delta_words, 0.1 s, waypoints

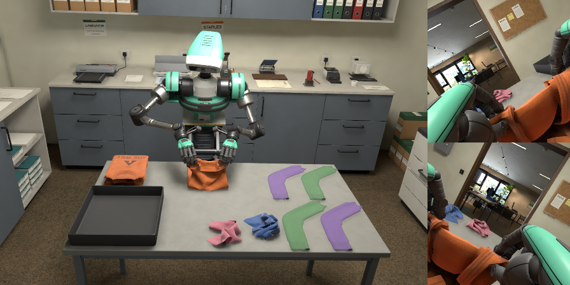R -72 893 1599, 29 82 -49, 16 -55 -82, 2, tips 18 43 122, 23 60 126, 5 59 126, -13 52 121, -27 53 109. L 71 893 1608, -24 81 -53, 7 56 82, 1, tips 18 -43 122, 23 -60 126, 3 -58 125, -12 -53 122, -28 -54 109. Base. Camera 1012, 1 44 90, 100 -3 0

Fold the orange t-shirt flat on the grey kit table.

R left 2 down 12 away 13 tipnear 2 close 2t501523489i497483493m500490495r500500501l500501500 L left 2 down 12 away 13 tipnear 2 close 1t501477489i497520492m501507496r499500500 B501500500
